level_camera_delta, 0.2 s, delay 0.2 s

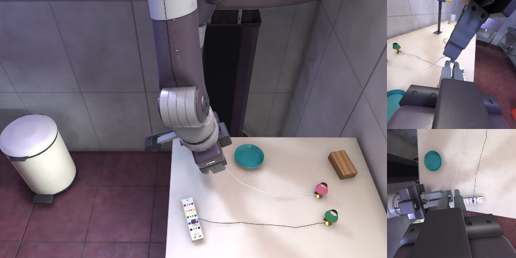R 43 563 396, 27 94 20, 26 13 -96, 17. L 32 602 412, 24 19 -95, -97 -1 -25, 9. Camera 703, 0 76 65, 100 1 0

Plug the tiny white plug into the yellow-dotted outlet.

R499511503500500500500 L500500500500500500491
